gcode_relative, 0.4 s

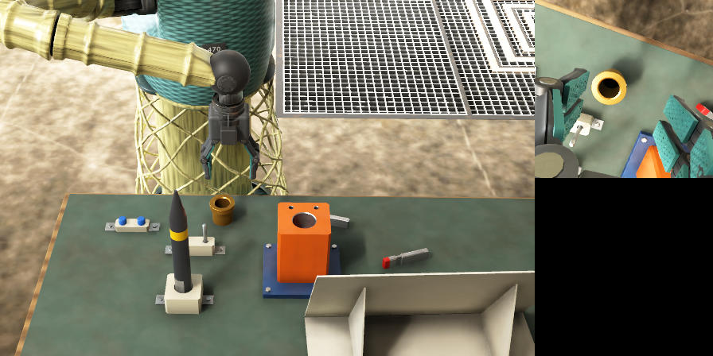R 614 -26 133, 0 0 -100, 18 98 0, 80. Base. Camera 1971 -218 1201, -77 15 -62, 19 98 0

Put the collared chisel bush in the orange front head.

G91 G1 X8.3 Y-17.7 Z-27.1 A0.3 B0.1 C-0.6 S79.9
